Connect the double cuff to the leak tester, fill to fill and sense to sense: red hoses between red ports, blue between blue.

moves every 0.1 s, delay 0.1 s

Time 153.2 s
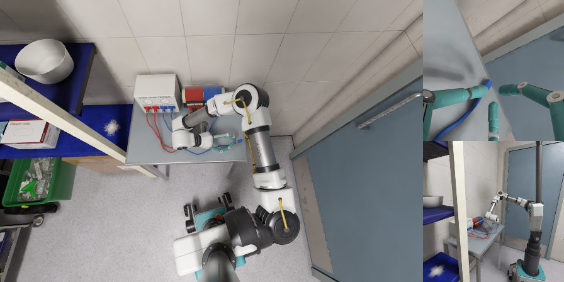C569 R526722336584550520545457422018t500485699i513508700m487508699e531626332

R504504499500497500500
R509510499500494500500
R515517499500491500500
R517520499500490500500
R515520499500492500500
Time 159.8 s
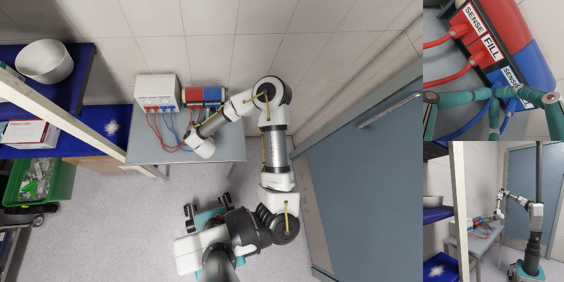C569 R495719378505547588588456519005t500491699i507503699m492505699e545615330

R500498507t500512495i484492493m517490492
Rt500514495i482491492m519489491
R500499505
R500499505
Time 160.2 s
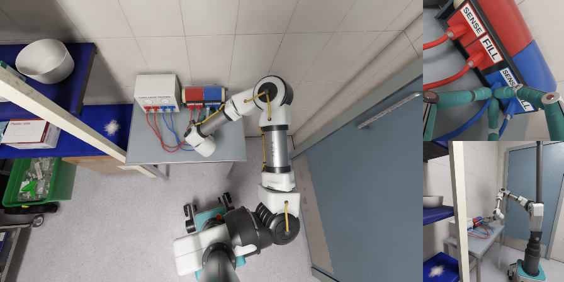C569 R495719379505547588588456519005t500490698i507503698m492504699e546615330

Rt500515495i481490492m520489491
Ri481490491m521488490
hold
R501499506
R501499509
R502498513
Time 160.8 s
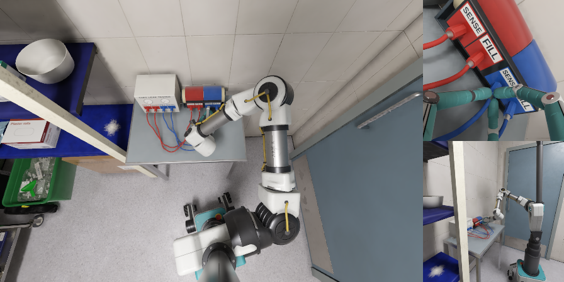C569 R495719379505547588588456519005t500490698i507503698m491504699e546615331

R502498515e510505502
R502498516t500509497i489495496m514493495e512507503
R502499512i490495497m513494495
R501499508t500506499i493497498m510495497e506508503
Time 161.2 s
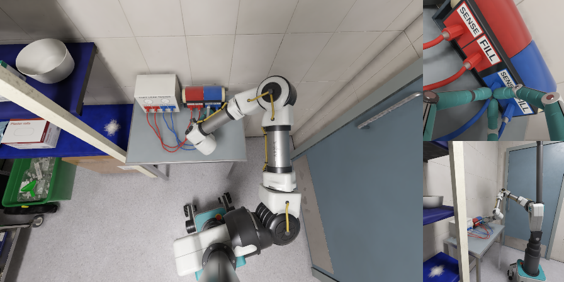C569 R496719381504548588588456520005t500490698i506502698m491504699e549616331

R499500502e505510504
R498501497
R498501495
R499500494
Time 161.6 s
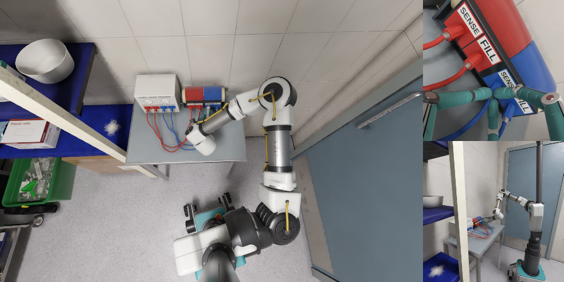C569 R496719380505547588588456519005t500491698i506503698m491505700e550618331

R499500495t500507498i491495497m512493496
Rt500508497i490494495m513492494
Rt500509497i488493495m514491494
Rt500510496i486492494m516490493
Rt500505499i493496498m509494496
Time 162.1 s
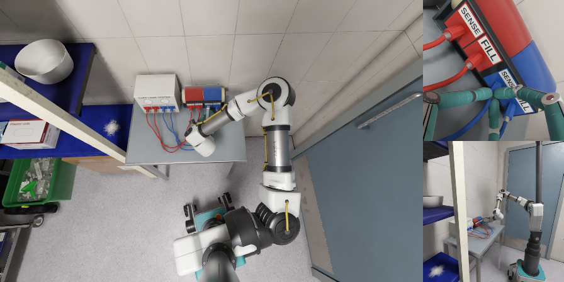C569 R495719379505547588588456518004t500491699i506503698m492506700e549618331

hold
Rt500502499i498498499m505495497
Rt500497500i504502500m498499499
Rt500494500i508504501m494501500
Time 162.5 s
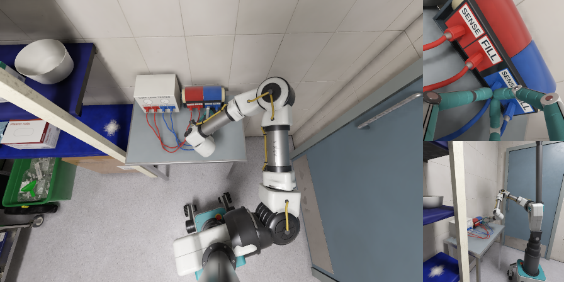C569 R495719379505547588588456518003t500491699i505503698m493506699e548618331

Rt500494501i508505502m493501501
Rm493501501
Rm497501500
R500496497m500501500
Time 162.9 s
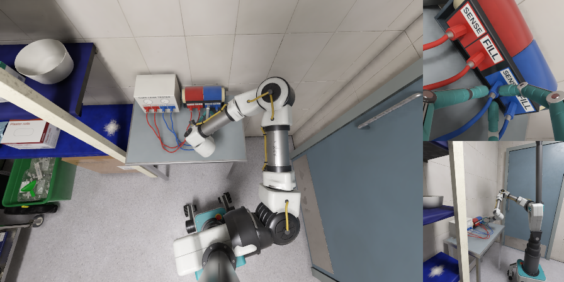C569 R495719378505547588588456519017t500485700i513508700m486507700e548618331

R500493494t500497500i502501500m499501500
R500486488t500492500i507504500m494504500
R499480483500501500500t500487500i511506500m489506500
R494471475499503500500t500484500i515508500m486508500
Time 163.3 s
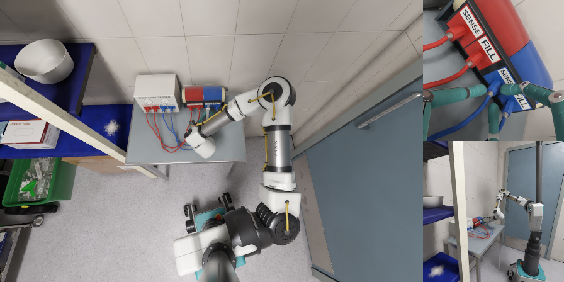C569 R495716375505547588588456518032t500477700i519511700m481511700e549616330

R488465469498505500500t500486500i512507500m488507500
R480463463495508500500t500492500
R475465463494510500500
R476472468494510500500
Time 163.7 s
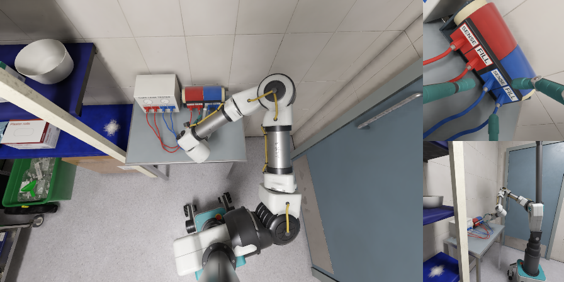C569 R490705364512551585589457513059t500464700i531518700m469518700e544609327

R481480476495508500500
R489488486
R495494493
R498498497500501500500
